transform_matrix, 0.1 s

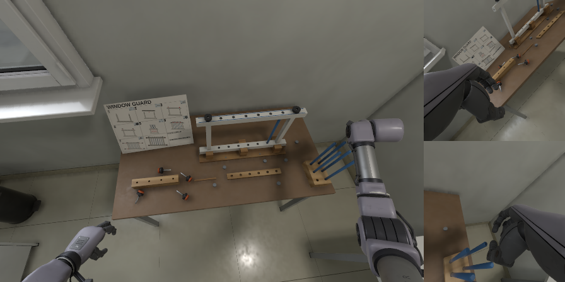R 565 -635 315, 0 0 -100, 71 -71 0, 8, tips 16 30 108, 22 63 110, 5 44 74, -11 40 66, -27 38 60. L 289 345 263, 0 -1 -100, -97 26 0, 41, tips 15 -19 124, 23 -74 125, 5 -75 126, -11 -40 66, -27 -38 59. Base. Head -6 60. Camera 226 -7 990, 50 -6 -87, -11 -99 0
right matrix: 0.707 0.707 0.002 0.565 0.707 -0.707 0.001 -0.635 0.002 0.001 -1.000 0.315; gripper: 0.008; thumb: 0.016 0.030 0.108; index: 0.022 0.063 0.110; middle: 0.005 0.044 0.074; ring: -0.011 0.040 0.066; little: -0.027 0.038 0.060
left matrix: -0.259 -0.966 0.002 0.289 -0.966 0.259 -0.005 0.345 0.005 -0.003 -1.000 0.263; gripper: 0.041; thumb: 0.015 -0.019 0.124; index: 0.023 -0.074 0.125; middle: 0.005 -0.075 0.126; ring: -0.011 -0.040 0.066; little: -0.027 -0.038 0.059
base: 0.000 0.000 0.000
head: -0.111 1.046

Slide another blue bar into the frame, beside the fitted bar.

right matrix: 0.707 0.707 0.002 0.565 0.707 -0.707 0.001 -0.636 0.002 0.001 -1.000 0.306; index: 0.023 0.062 0.110; ring: -0.012 0.040 0.065; little: -0.027 0.038 0.059
left middle: 0.005 -0.076 0.126; ring: -0.012 -0.040 0.065
